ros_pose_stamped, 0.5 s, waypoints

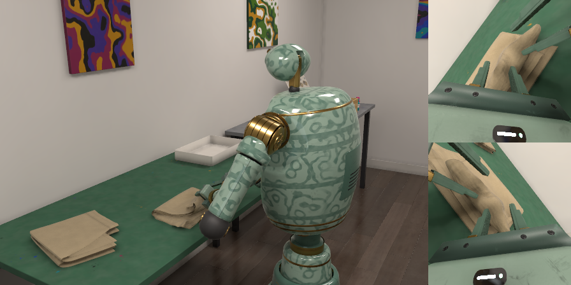R 444 -49 58, 83 45 -32, 51 -43 74, 42. L 446 31 57, 83 -45 -34, -52 -41 -75, 42. Base. Camera -504 1403 764, 52 -81 -27, -84 -53 -3
right_pose: {position: {x: 0.4437, y: -0.0495, z: 0.0580}, orientation: {x: 0.622, y: 0.521, z: 0.573, w: 0.117}}
right_gripper: {position: 0.0423}
left_pose: {position: {x: 0.4456, y: 0.0307, z: 0.0570}, orientation: {x: -0.623, y: 0.529, z: -0.563, w: 0.121}}
left_gripper: {position: 0.0421}
base: {forward: 0.0000, left: 0.0000, turn_left: 0.000}

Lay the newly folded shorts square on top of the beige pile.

right_pose: {position: {x: 0.4323, y: -0.0551, z: 0.0625}, orientation: {x: 0.622, y: 0.520, z: 0.573, w: 0.117}}
right_gripper: {position: 0.0463}
left_pose: {position: {x: 0.4330, y: 0.0365, z: 0.0615}, orientation: {x: -0.623, y: 0.529, z: -0.563, w: 0.121}}
left_gripper: {position: 0.0461}
base: {forward: 0.0001, left: 0.0000, turn_left: 0.000}
